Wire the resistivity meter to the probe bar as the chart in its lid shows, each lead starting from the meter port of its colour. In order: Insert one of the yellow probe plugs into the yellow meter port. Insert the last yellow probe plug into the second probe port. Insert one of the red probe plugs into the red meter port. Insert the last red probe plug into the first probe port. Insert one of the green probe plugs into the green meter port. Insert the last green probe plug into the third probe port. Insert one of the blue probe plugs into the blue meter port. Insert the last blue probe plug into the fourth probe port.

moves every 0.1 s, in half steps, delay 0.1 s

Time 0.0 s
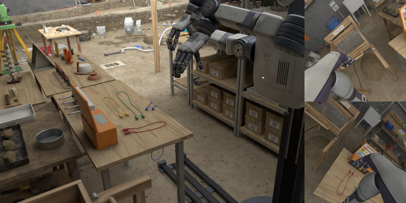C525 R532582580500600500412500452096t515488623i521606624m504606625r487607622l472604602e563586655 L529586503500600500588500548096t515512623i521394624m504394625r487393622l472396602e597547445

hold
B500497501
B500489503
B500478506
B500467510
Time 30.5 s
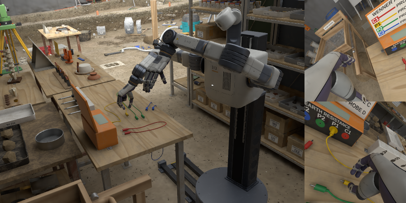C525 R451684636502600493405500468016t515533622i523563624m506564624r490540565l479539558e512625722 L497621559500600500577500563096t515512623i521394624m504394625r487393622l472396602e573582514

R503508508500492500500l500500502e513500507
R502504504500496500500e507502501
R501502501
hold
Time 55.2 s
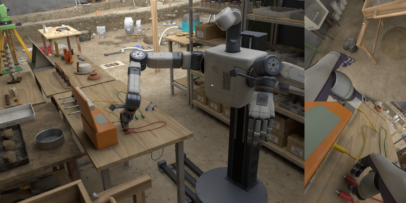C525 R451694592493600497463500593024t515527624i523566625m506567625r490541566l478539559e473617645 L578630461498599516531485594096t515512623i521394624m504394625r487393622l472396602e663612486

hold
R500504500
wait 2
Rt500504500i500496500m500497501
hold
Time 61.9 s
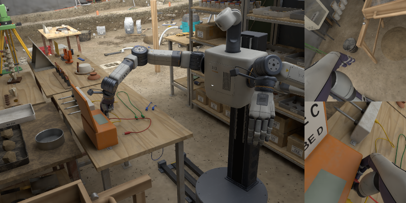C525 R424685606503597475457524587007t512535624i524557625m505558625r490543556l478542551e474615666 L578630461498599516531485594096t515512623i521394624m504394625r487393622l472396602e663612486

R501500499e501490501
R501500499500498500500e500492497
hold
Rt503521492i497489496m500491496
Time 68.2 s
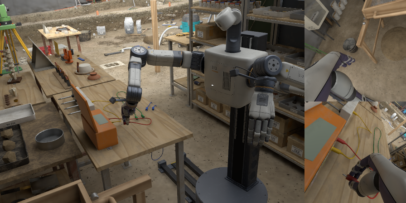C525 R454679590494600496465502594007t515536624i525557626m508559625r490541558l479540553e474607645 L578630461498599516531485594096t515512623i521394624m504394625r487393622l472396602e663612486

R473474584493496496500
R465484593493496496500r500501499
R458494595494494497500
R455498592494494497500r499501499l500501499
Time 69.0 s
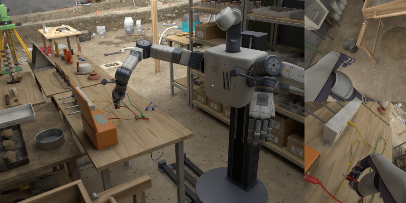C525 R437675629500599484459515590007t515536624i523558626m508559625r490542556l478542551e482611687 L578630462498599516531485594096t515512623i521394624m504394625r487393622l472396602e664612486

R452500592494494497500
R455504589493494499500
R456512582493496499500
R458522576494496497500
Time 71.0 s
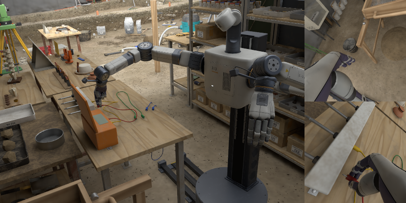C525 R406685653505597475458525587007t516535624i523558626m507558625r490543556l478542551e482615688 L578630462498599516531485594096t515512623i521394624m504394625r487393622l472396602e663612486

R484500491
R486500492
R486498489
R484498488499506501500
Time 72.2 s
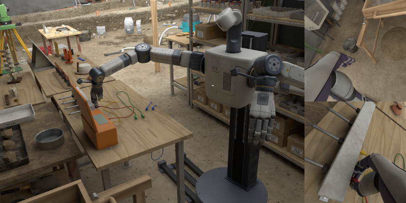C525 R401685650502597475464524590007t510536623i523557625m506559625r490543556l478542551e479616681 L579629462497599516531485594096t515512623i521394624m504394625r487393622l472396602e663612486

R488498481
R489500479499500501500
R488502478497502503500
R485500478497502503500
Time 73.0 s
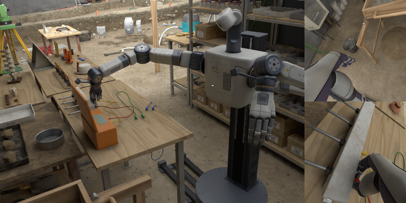C525 R399685649502597475468525591006t508538623i523558625m506561625r490543556l478542551e478616678 L579629462497599516531485594096t515512623i521394624m504394625r487393622l472396602e663612486

R506500503500480500500
R506502503500484500500
R504502501
hold
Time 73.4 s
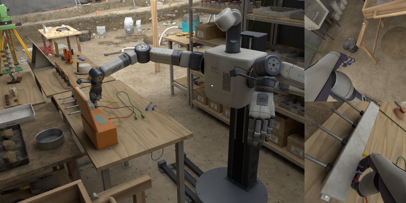C525 R400685649504597475459524588007t511537623i524559625m506560625r490543556l478542551e479616682 L579630461498599516531485594096t515512623i521394624m504394625r487393622l472396602e663612486

Rt506526488
Rt504520492i498488496m499490496
Rt501507498i499496499m500497499
Rt500499500i500501500m500501500
Rt500497500i500503500m500503500
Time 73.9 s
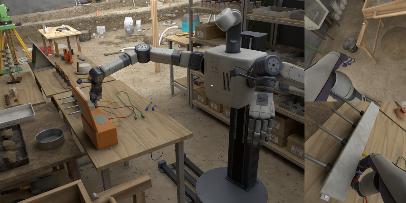C525 R400685649504597475459525588008t511536623i524559626m506561626r490543556l478542551e479616682 L578630461498599516531485594096t515512623i521394624m504394625r487393622l472396602e663612486

Rt500495500i500505500m500505500
Rt502491500i500508499m500508499r500498503l501499504
Rt503493501i500505500m500504500r500497504l500499503
Rt503496501m500501500r500498506l501498506
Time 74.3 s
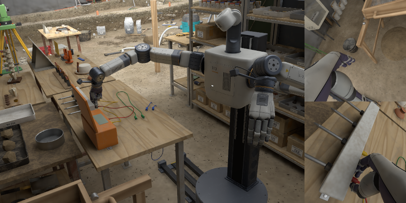C525 R400685649504597475459525588022t512529624i524566625m506567625r490542558l478541553e479616682 L578630461498599516531485594096t515512623i521394624m504394625r487393622l472396602e663612486

R500498500l500500503
R501492501t501500500l500500503
R506484500500498500500t501500500r500500502l500500502
R517474497501492499500r500500502e509484517
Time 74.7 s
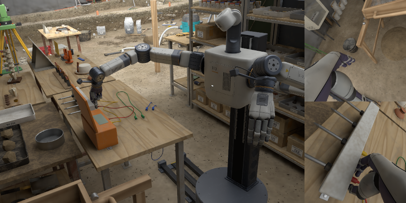C525 R401684650504597475459525588025t514527624i524567626m506567625r490540563l478540557e480615683 L578630461498599516531485594096t515512623i521394624m504394625r487393622l472396602e663612486

R531468493503484500500r500500502
R549464486504472504500r500500502l501500501
R563466480506462505500
R573474472507456504500
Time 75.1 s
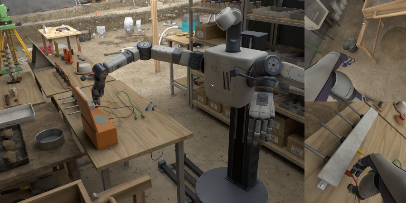C525 R409677647506597478445521581025t515527624i524567626m506567625r490540565l478540559e484613692 L578630461498599516531485594096t515512623i521394624m504394625r487393622l472396602e664612486

R580484468507452504500l500499501
R581496466506450505500
R581504466504450507500
R583508468503448506500
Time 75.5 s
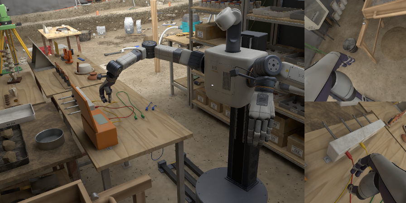C525 R426675641508599486419515557025t515527624i524567626m506567625r490540566l478539560e491617703 L578630461498599516531485594096t515512623i521394624m504394625r487393622l472396602e664612486

R583508468503448506500
R583510468503450508500
R583514468500450508500
R581520469502452507500
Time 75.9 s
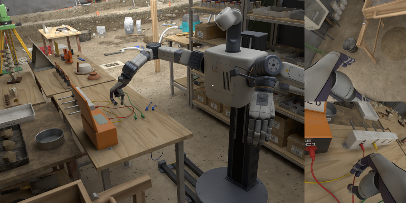C525 R444676634506599492403508523025t515527624i524567626m506567625r490540566l478539560e498622711 L578630461498599516531485594096t515512623i521394624m504394625r487393622l472396602e663612486

R577526471502454507500
R571530474499456507500
R563530477497462506500
R549526483499470504500
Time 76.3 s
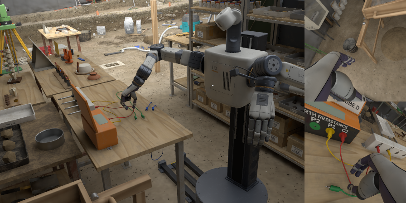C525 R460682628503600494401502489025t515527624i524567626m506567625r490540566l478539560e503625716 L578630461498599516531485594096t515512623i521394624m504394625r487393622l472396602e663612486

R532518489499480501500
R518510492499490501500
R507504496499494501500
R504502498
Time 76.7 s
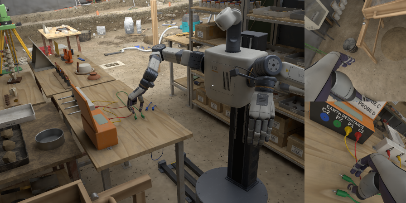C525 R466685626501600493403500476025t515527624i524567626m506567625r490540566l478539560e505626717 L578630461498599516531485594096t515512623i521394624m504394625r487393622l472396602e663612486

hold
hold
hold
R486516498
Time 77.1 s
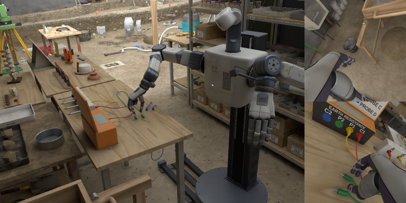C525 R466685626501600493403500475025t515527624i524567626m506567625r490540566l478539560e505626717 L578630461498599516531485594096t515512623i521394624m504394625r487393622l472396602e663612486

R477532495
R483536495
R493530499
R500522500
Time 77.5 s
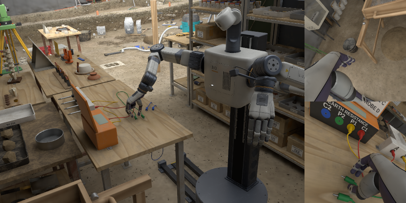C525 R463692625502600493403500476025t515527624i524567626m506567625r490540566l478539560e502625715 L578630461498599516531485594096t515512623i521394624m504394625r487393622l472396602e663612486

R501516501500498500500
R500512500
R500508500
hold
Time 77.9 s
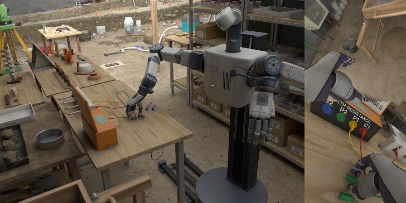C525 R463694625501600493403500475025t515527624i524567626m506566625r490540566l478539560e502625714 L578630461498599516531485594096t515512623i521394624m504394625r487393622l472396602e663612486

R500504500
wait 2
Rt500505500i500493500m500496501
hold
Rt500505500i500493499m500496500
Rt500505500i500493499m500495500
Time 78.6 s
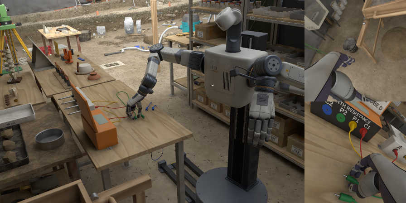C525 R463694625501600493403499475015t515531624i524560626m506563625r490540566l478539560e502625714 L578630461498599516531485594096t515512623i521394624m504394625r487393622l472396602e664612486

Rt500504500i500494500m500495500
Rt501500500i500499500m500496500
Rt500501499i499499499m500500501
Rt501512496i498493497m500496498r500500499l501501498
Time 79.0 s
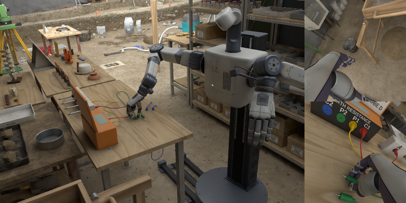C525 R463694625501600493403499475012t515532625i524558626m506560625r490540566l478539560e502625714 L578630461498599516531485594096t515512623i521394624m504394625r487393622l472396602e664612486

Rt503524492i498488496m499492496r500500497
Rt504530487i497484494m499487494l501500497
R501500501t504529488r500500497l501500497
R500492500501502499500t504528488r500500497
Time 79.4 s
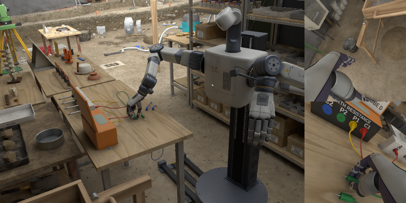C525 R463694625502600493403500475008t515535624i524557626m506559625r490540563l479539557e502625714 L578630461498599516531485594096t515512623i521394624m504394625r487393622l472396602e664612486

R500474497501504499500r500500497l501500498
R500454494500506500500r500500497l500500498
R498442490500512497500
R495438485501520496500r500501497l500500498
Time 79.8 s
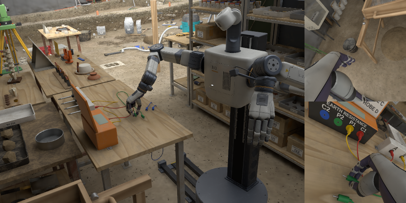C525 R463686624502600493402501480007t514535624i524557626m506559625r490540559l479540554e501625714 L578630462498599516531485594096t515512623i521394624m504394625r487393622l472396602e663612486

R492446476500530494500
R489460468501538493500r500501498l500501498
R490474463501544490500
R489482459500548492500
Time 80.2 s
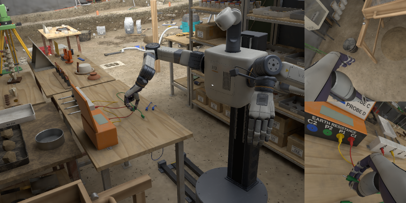C525 R461677618506600492400506507007t514535624i524557626m506559625r490541557l478540552e491619703 L578630461498599516531485594096t515512623i521394624m504394625r487393622l472396602e663612486

R489490459500550492500r500501499l500501499e450464422
R489494459498552490500
R488496461497552492500
R489502459495550490500r499502499
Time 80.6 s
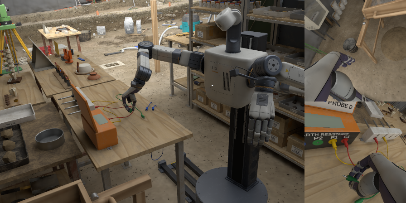C525 R459675609509599488411513543007t514535624i524557626m506559625r490542556l478541551e481613686 L578630461498599516531485594096t515512623i521394624m504394625r487393622l472396602e663612486

R490508461494550492500
R490518461494552492500
R489528462496550493500e480502437
R491536466494546495500e484506444
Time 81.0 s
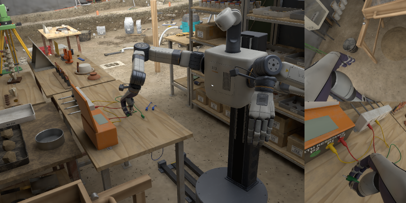C525 R456679600509598481434520573007t514535624i524557626m506559625r490543556l478541551e476612672 L578630461498599516531485594096t515512623i521394624m504394625r487393622l472396602e663612486

R494534472493538496500e489510456
R497526480494528497500e494508472
R498516487497516497500
R498510493499508499500
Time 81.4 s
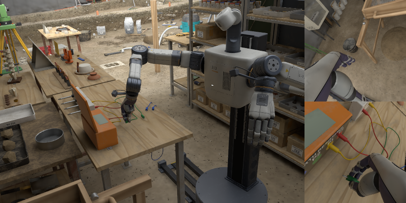C525 R455684595506597476452524584007t514535624i524557626m506559625r490543556l478541551e474614665 L578630461498599516531485594096t515512623i521394624m504394625r487393622l472396602e663612486

hold
R499502499499502501500
R500500500
R500500500500500500500
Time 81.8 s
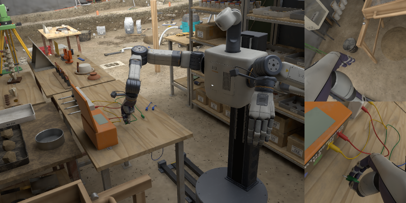C525 R455685595505597475454525585007t514535624i524557626m506559625r490543556l478541551e474614664 L578630461498599516531485594096t515512623i521394624m504394625r487393622l472396602e663612486

hold
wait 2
R476500485501510499500
R450500472503520497500
R442500468501516499500
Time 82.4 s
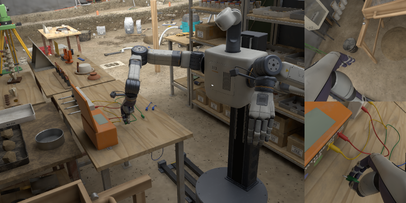C525 R452685593505597475458525587007t514535624i524557626m506559625r490543556l478541551e473615659 L579630462498599516531485594096t515512623i521394624m504394625r487393622l472396602e663612486

R450500472
R463500478
R473498485
R480498489
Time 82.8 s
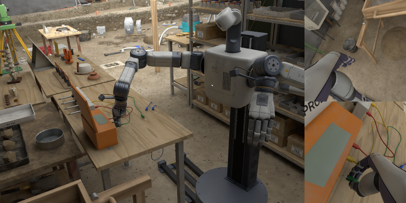C525 R442685587504597475463524589007t514535624i524557626m506559625r490543556l478541551e473616653 L578630461498599516531485594096t515512623i521394624m504394625r487393622l472396602e663612486

R484500491
R484500491
R484500491
R486500492499506501500
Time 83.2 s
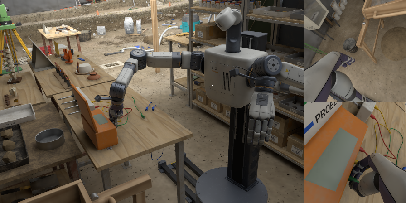C525 R438685585504597475462524589007t514535624i524557626m506559625r490543556l478541551e473616650 L578630461498599516531485594096t515512623i521394624m504394625r487393622l472396602e663612486

R486500489497510500500
R490500488497510500500e501496487
R491500486497508503500e501494487
R488502489t508527489m499486493
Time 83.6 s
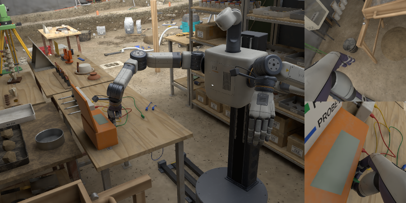C525 R437685584503597474468525591007t512536624i524557626m506559625r490543556l478541551e473616648 L579629462498599516531485594096t515512623i521394624m504394625r487393622l472396602e663612486

R490504493499502501500
R490502496
R490500496
R490500493t511526489i497484493
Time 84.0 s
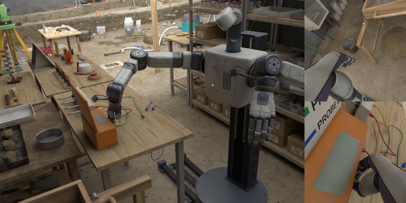C525 R436685584502597474469525592007t510536623i524556626m505559625r490543556l478541551e473616647 L579630462497599516531485594096t515512623i521394624m504394625r487393622l472396602e663612486

R488500489
R490502488499502501500
R493504487499504501500
R488502489499506501500t512526489
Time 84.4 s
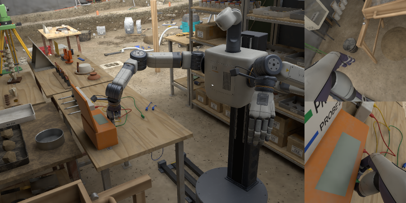C525 R435685584502597474470525592007t510536623i524556625m505560625r490543556l478541551e473616646 L579629462498599516531485594096t515512623i521394624m504394625r487393622l472396602e663612486

R486502489
R486502489499502501500t508527488i497486494m500487494
R488500489
R496502496499490501500
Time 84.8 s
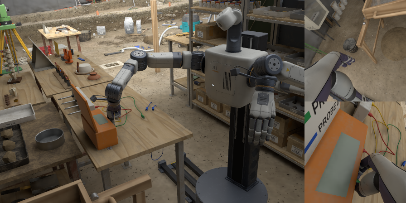C525 R435685583501597474473525593006t509537623i524556625m505560625r490543556l478541551e473617645 L579629462497599516531485594096t515512623i521394624m504394625r487393622l472396602e663612486

R503502503500480500500
R504500504500484500500
hold
hold
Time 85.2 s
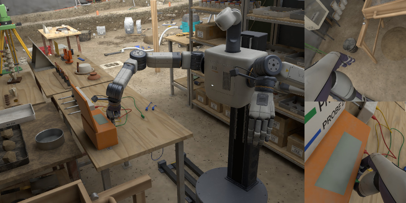C525 R436685584503597474464525590007t511536623i524557626m505560625r490543556l478541551e473616648 L578630461498599516531485594096t515512623i521394624m504394625r487393622l472396602e664612486

Rt504521492i497488496m500490496
Rt501507498i499496499m500497499
Rt500499500i500501500m500501500
Rt500497500i500503500m500503500
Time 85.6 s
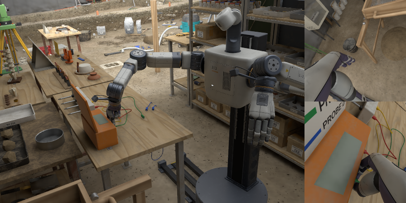C525 R436685584503597474464525590009t511535624i524558626m506561626r490543556l478541551e473616648 L578630461498599516531485594096t515512623i521394624m504394625r487393622l472396602e663612486

Rt500495500i500505500m499505500
Rt502492500i500510499m500508499r500498504l500500503
Rt503493500i500507499m501504499l500499503
Rt503496501m501501500r500498507l501498506
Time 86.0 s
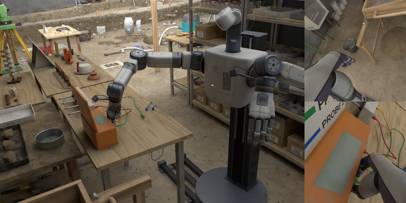C525 R436685584504597475464525590024t513527624i524567625m505567625r490542559l478541553e473616648 L578630461498599516531485594096t515512623i521394624m504394625r487393622l472396602e663612486

Rr500500504l501499503
R500496500r500500504l500500503
R501488501t501501500l500500502
R509478505r500500502
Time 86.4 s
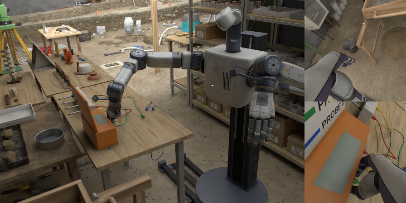C525 R436684584504597475464525590026t515526625i524567625m506567625r490541564l478540558e473616649 L578630461498599516531485594096t515512623i521394624m504394625r487393622l472396602e663612486

R520468511r500500502l501500501
R533460517l501500501
R543456524r500499501e504476534
R555452530e507472542
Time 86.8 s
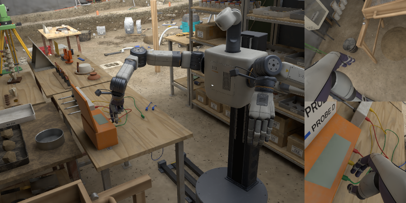C525 R443676588503597474464525590025t515527625i524567625m506567625r490541566l479540559e474612655 L578630461498599516531485594096t515512623i521394624m504394625r487393622l472396602e663612486

R563452535e509476549
R563456535e508482546
R558462532
R546470524
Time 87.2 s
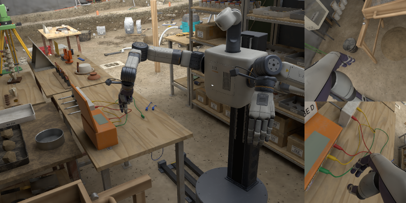C525 R456666595503597474464525590025t515527625i524567625m506567625r490540566l479540559e475607665 L578630462498599516531485594096t515512623i521394624m504394625r487393622l472396602e663612486

R532480516e506486517
R517490508e504486507
Re503490503
hold
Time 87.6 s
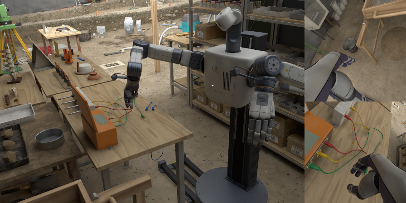C525 R460663597503597474464525590025t515527625i524567625m506567625r490540566l479540559e476605667 L578630461498599516531485594096t515512623i521394624m504394625r487393622l472396602e663612486

R497500500501498499500
hold
R500500500
hold
B499493496
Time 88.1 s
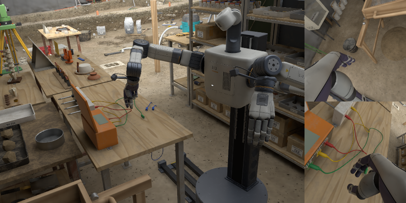C525 R460663597504597475463525590025t515527625i524567625m506567625r490540566l479540559e476605667 L578630461498599516531485594096t515512623i521394624m504394625r487393622l472396602e663612486

B497480490
B494466483
B492455477
L496494510499500499500 B492446473
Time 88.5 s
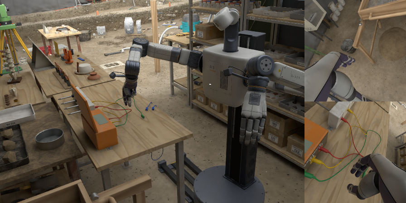C525 R455663611503597475466524591025t515527625i524567625m506567625r490540566l479540559e473605684 L568630471498599517534485593096t515512623i521394624m504394625r487393622l472396602e651612495

B492441471
B493440470
L500500500 B495442471
B496448474
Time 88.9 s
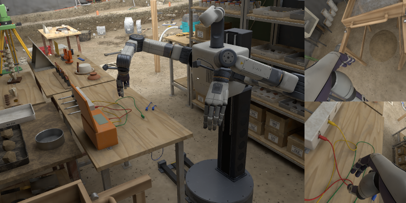C525 R442663647501597475475525594025t515527625i524567625m506567625r490540566l479540559e465605719 L542630498500599516542485589096t515512623i521394624m504394625r487393622l472396602e626612514

B498459479
B500471485
B500484492
hold
